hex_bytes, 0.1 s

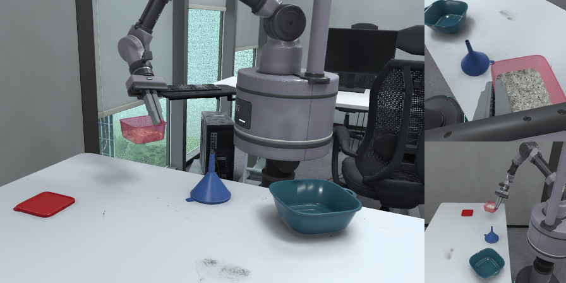R -145 289 1109, 36 73 -58, -77 -12 -63, 4. Camera 1213, 1 30 95, 100 -4 0

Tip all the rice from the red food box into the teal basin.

8EA7588728477F37C8FFF
